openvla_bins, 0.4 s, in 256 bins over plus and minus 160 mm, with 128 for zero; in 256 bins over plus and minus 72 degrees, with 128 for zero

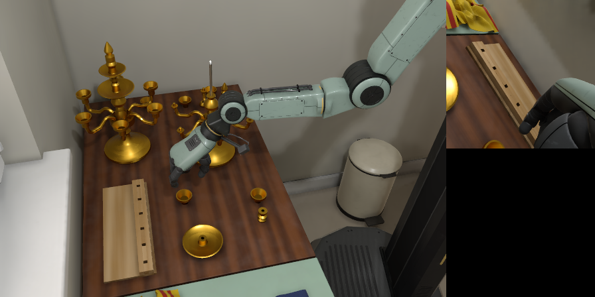R -99 86 1241, -11 60 79, -87 32 -36, 41, tips 19 15 149, 20 97 150, 8 52 89, -13 49 80. Base. Camera 1009, 0 -74 -68

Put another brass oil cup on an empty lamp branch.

116 154 149 128 129 129 91 128 128 128 128 128 128 128 128 128 128 128 128 128 128 128
